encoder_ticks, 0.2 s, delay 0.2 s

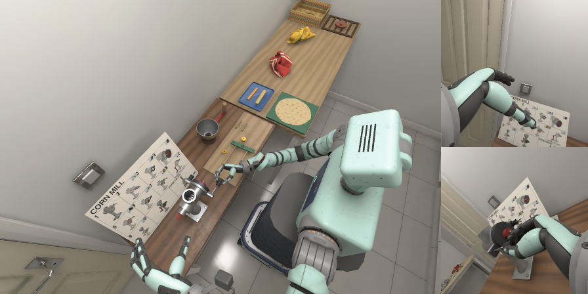R joints 23 11 -42 113 19 -33 109, 411 127 173, 2 100 -1, 100 -2 0, 12, tips 13 26 105, 18 50 106, 4 52 106. L joints -13 87 72 114 116 -81 100, 370 419 515, 61 -61 -50, -77 -60 -22, 81, tips 13 10 103, 18 -89 104, 3 -89 105. Torso joints 295. Base. Camera 244 391 982, 27 -43 -86, -85 -53 0
2313,2169,1566,3335,2268,1675,3284,12,13,26,105,18,50,106,4,52,106,1896,3042,2864,3344,3369,1132,3181,81,13,10,103,18,-89,104,3,-89,105,295,0,0,2048

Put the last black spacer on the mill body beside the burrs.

2314,2161,1565,3331,2264,1673,3283,9,13,28,104,18,49,105,3,51,105,1896,3042,2864,3344,3369,1132,3181,81,13,10,103,18,-89,104,3,-89,105,295,0,0,2048
